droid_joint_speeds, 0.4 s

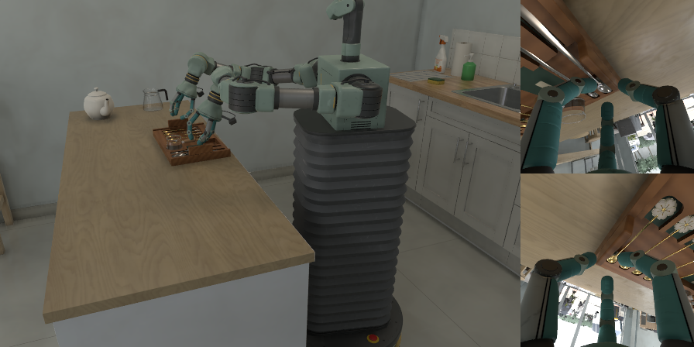R joints 71 50 -51 77 -140 98 64, 656 -400 1056, 45 12 -88, -25 97 0, 33, tips 0 -24 146, 21 12 147, -21 12 147. L joints 93 1 -91 88 -153 116 152, 565 -57 1055, 45 12 -88, -26 97 0, 32, tips 0 24 147, 21 -12 147, -21 -12 147. Torso joints 424. Base. Camera 521 1486 1598, -11 -91 -41, -99 12 -1

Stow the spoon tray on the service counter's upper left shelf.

[-0.14, -0.01, 0.03, 0.00, 0.01, -0.13, 0.05, 0.77, 0.000, 0.000, 0.000, 0.000, 0.000, 0.000, 0.000, 0.000, 0.000, -0.12, 0.00, -0.05, 0.00, -0.08, -0.07, 0.06, 0.77, 0.000, 0.000, 0.000, 0.000, 0.000, 0.000, 0.000, 0.000, 0.000, 0.000, 0.000, 0.000, 0.000]
